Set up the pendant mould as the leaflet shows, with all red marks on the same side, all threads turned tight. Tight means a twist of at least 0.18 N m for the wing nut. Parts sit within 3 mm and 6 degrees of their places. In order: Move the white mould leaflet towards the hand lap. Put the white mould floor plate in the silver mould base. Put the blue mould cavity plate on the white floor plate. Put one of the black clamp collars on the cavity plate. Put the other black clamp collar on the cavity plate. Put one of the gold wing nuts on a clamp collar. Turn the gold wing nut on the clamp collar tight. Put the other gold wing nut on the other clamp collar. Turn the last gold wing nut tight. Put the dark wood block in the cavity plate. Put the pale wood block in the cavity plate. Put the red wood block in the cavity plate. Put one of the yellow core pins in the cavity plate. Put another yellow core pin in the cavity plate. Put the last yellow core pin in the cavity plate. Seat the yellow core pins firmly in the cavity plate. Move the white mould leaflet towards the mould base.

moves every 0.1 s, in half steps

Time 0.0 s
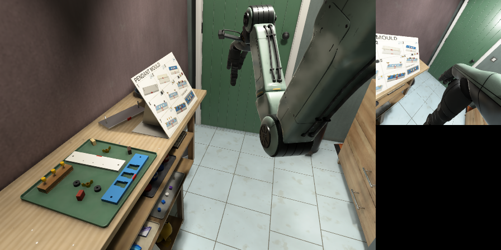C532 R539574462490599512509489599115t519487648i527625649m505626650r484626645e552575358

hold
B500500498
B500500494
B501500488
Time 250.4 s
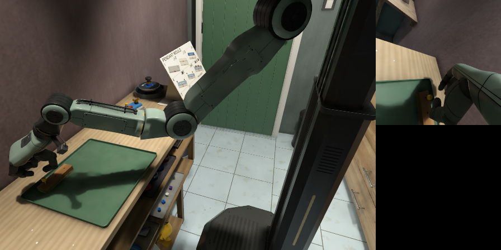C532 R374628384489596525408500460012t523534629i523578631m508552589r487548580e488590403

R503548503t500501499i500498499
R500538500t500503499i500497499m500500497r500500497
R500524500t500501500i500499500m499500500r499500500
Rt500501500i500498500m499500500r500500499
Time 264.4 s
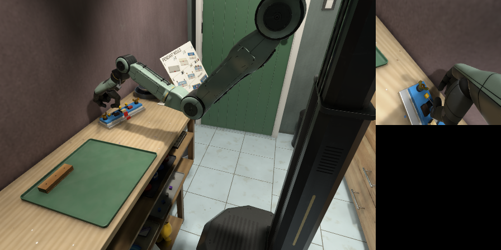C532 R400625493499599515403496523010t522536629i524577631m508552589r487548580e503598445

R496504487479558501500
R498506486482550502500
R499504490484538503500
R500502494491526503500
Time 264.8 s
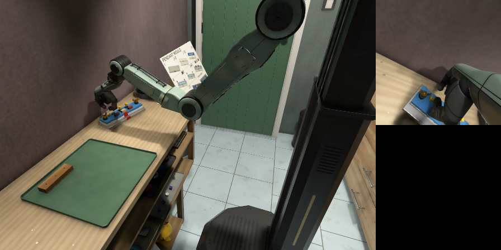C532 R399626490500600501416500555010t522536629i524577631m508552589r487548580e501598443

R501500496496514501500
hold
hold
hold
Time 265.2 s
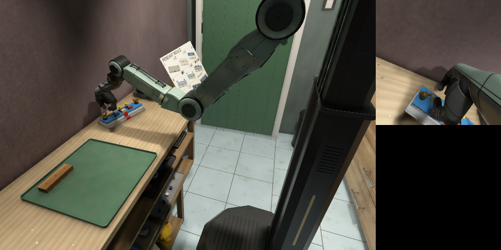C532 R399626489500600500418500558010t522536629i524577631m508552589r487548580e501598442

hold
hold
hold
R501522502
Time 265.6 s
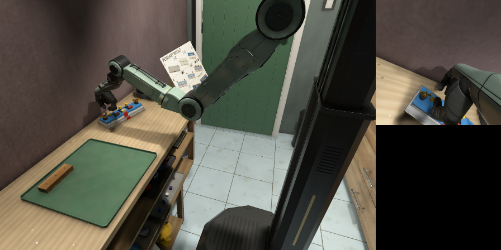C532 R399626489500600500418500558010t522536629i524577631m508552589r487548580e501598442

R501542502500498500500
R503546501
R503536501
R500520500
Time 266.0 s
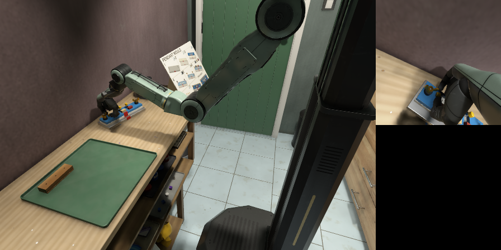C532 R399635489500600500418500557010t522536629i524577630m508552589r487548580e503599442

hold
hold
Rt500502500i499499501
Rt500505500i500496501
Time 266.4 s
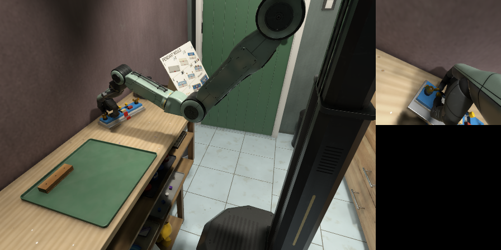C532 R399635489500600500418500557008t522537629i523576630m508552589r487548580e503599442

Ri500495501
Ri500495500
Ri500495500
Rt500502500i500495500
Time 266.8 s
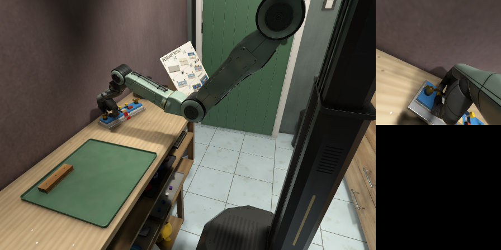C532 R399635489500600500418500557001t522541629i524570630m508552589r487548580e503599442

Rt500498499i500499500
Rt500501498i500499499m500500499r500500499
Rm500500496r500500496
Rt501504499i501498499
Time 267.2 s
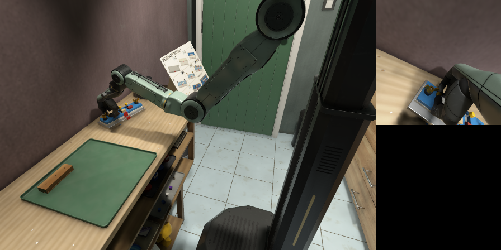C532 R399635489500600500418500557001t522541628i524569630m508553587r487548577e503599442

Ri500498500m500500496r500500496
Rm500500496r500500497
Rm500500496r500501497
Ri500497499m500500497r500501497
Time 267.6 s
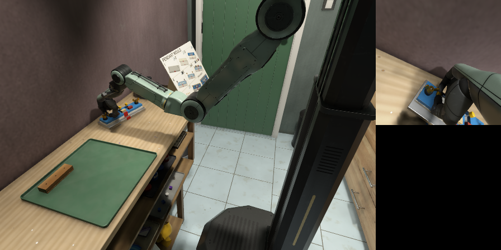C532 R399635489500600500418500557000t522541628i524569630m508553582r487549573e503599442

R500498500m500500498r500501498
R500494500
R500486500
R500480500
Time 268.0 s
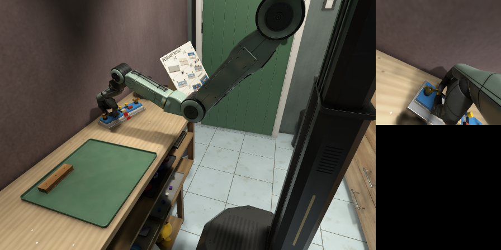C532 R399633489500600500418500557000t522541628i524569630m508553581r487550572e503599442

R500474500
R500464500
R501454497500492500500
R504450494500482500500
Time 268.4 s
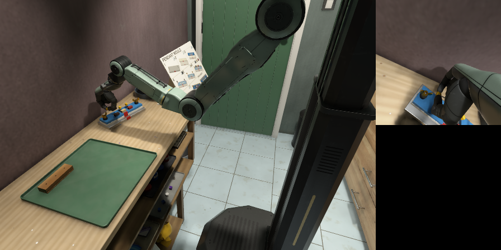C532 R400625489500600501415499553000t522541628i524569630m508553581r487550572e501598442

R510460491499464498500
R514474485499446498500
R517484480498434501500
R518486477498428501500
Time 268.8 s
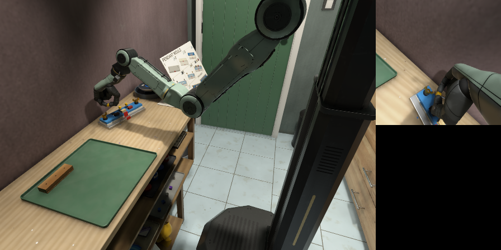C532 R403619485500600501401500514000t522541628i524569630m508553581r487550572e502597447

R520490477497426499500
R518496477497426499500
R518500479497426499500
R518500477497426499500
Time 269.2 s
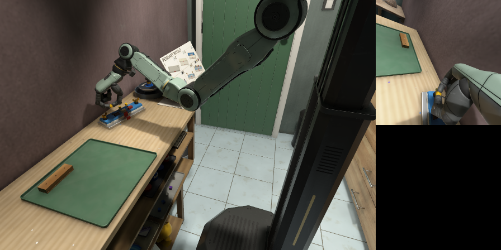C532 R407618480500600501409501459000t522541628i524569630m508553581r487550572e500593453

R520508477497426499500
R520520477497426499500
R518546477497426499500
R518572477497428499500
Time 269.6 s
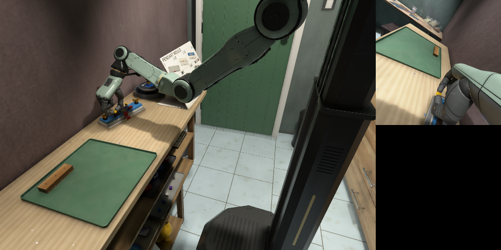C532 R411626475500600501445501416000t523541628i524569630m508553581r487550572e495586457

R516582478497434499500
R515576480498444501500
R511566488500462500500
R506556494502480499500
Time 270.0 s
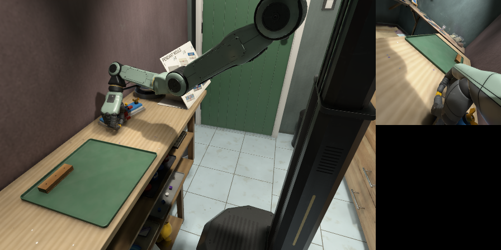C532 R414642471500600500479500402000t523541628i524569630m508553581r487550572e489580459

R501534497500492500500
hold
Rt500501500i500499500
Rt500499500i500501500
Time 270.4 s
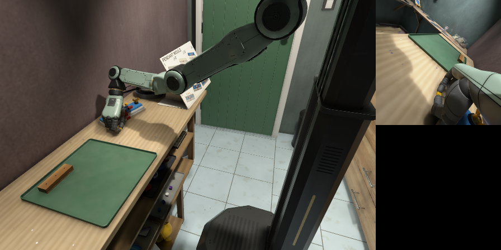C532 R414645471500600500481500402000t523541629i524569630m508553581r487550572e488578459

hold
Rt500499500i500501500
Rt500499500i500501500
Rt500498500i499503500
